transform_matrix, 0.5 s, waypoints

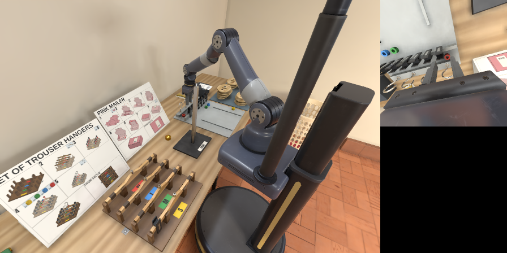R 607 -92 135, 0 1 -100, -27 96 1, 34. Base. Camera -172 708 776, 55 -58 -60, -71 -71 4
matrix: -0.962 -0.273 0.000 0.607 -0.273 0.962 0.006 -0.092 -0.001 0.006 -1.000 0.135; gripper: 0.034
base: 0.000 0.000 0.000

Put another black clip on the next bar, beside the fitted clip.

matrix: -0.963 -0.269 0.005 0.608 -0.269 0.963 -0.003 -0.105 -0.004 -0.004 -1.000 0.121
